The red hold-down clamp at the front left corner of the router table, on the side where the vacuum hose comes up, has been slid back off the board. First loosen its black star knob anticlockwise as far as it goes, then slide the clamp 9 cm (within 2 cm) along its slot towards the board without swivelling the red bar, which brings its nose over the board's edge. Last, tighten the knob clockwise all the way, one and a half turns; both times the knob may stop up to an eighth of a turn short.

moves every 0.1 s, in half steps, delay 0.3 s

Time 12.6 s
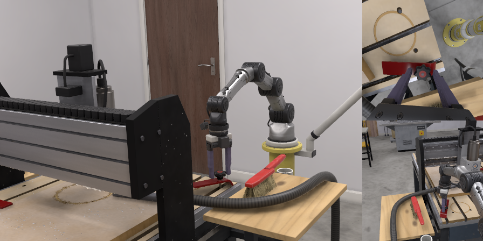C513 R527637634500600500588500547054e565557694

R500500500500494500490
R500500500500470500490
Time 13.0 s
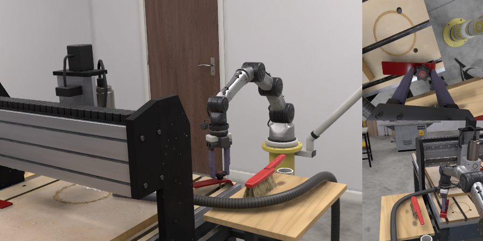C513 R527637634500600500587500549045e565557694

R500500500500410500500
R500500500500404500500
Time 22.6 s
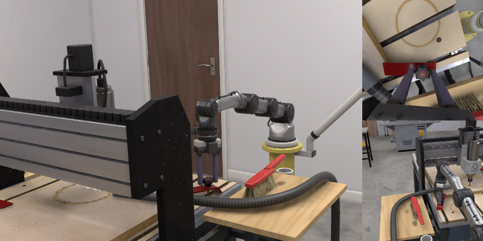C513 R516637618497600496597503523045e556586681

R500498500496610492500
R500500500496610492500
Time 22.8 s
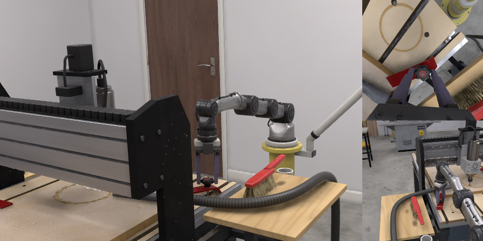C513 R515637618496600496598503482045e557584681

R500500500494610492500
R502500501494610492500
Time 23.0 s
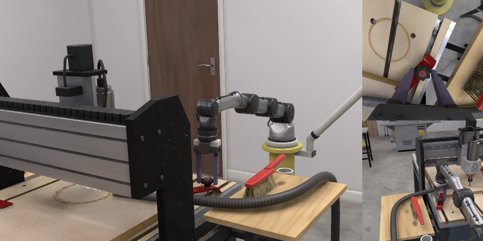C513 R515637618496600496583501444045e557586681

R502500501492610491500
R501500498492610493500
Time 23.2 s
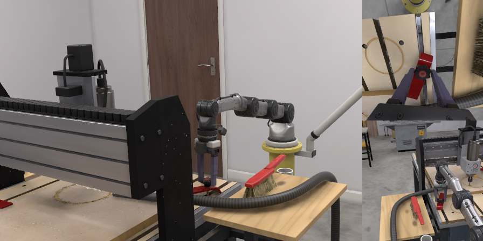C513 R515637618496600497553500415045e557587681

R497498495492610493500
R496498492491608495500
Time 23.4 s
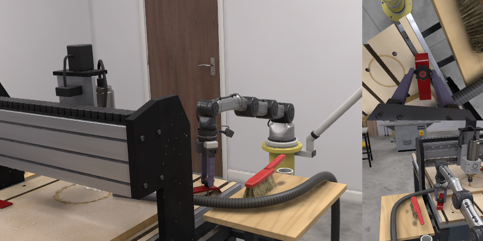C513 R516637619496600498514498401045e557585681

R496498492491608497500
R496498492492610497500
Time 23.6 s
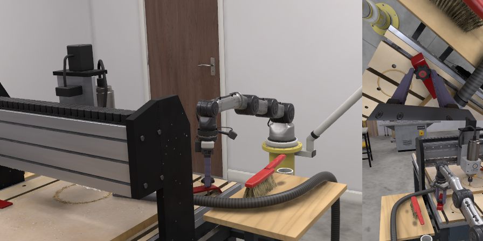C513 R516637619497600498472497404045e557586681

R496498492492610497500
R496498492494608498500
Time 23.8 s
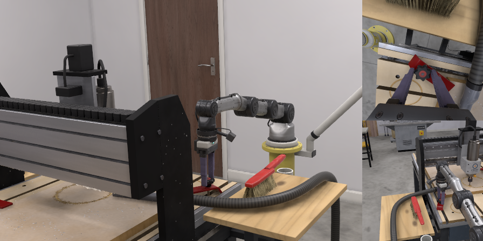C513 R516637619498600497436497423045e557585681

R497498495494596498500
R499498496495578496500
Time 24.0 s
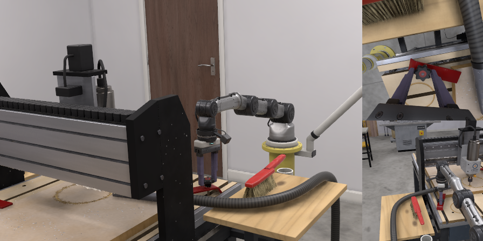C513 R516637619498600497411497455045e557585681

R499498497497546497500
hold
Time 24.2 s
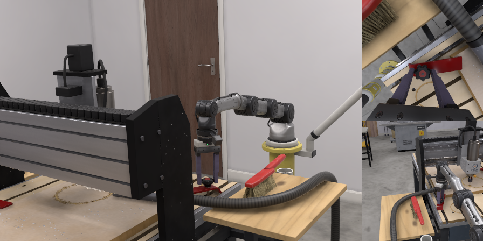C513 R515637618497600496400497491045e557584681

hold
R502498501501500498500
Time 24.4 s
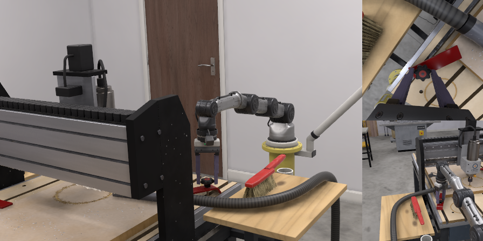C513 R515637618497600496400497509045e557584681

hold
hold
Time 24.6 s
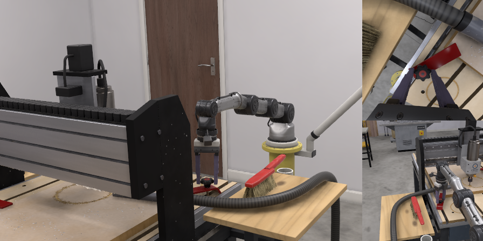C513 R515637618497600496401497512045e557585681

R502498501500500500510
hold
